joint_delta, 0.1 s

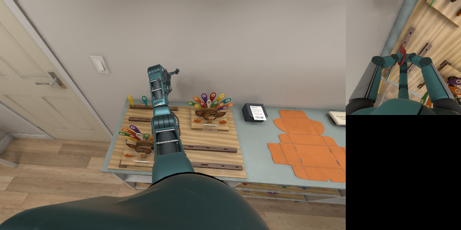R joints -29 53 54 -17 -59 -166, 673 281 204, 19 -5 -98, -95 -28 -17, 0, tips 0 -11 153, 5 3 151, -6 3 150. Torso joints 773. Base. Head 20 54. Camera 100 25 809, 56 20 -80, 34 -94 0

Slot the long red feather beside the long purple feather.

R483512589500399478542t500534476i466480465m532481468
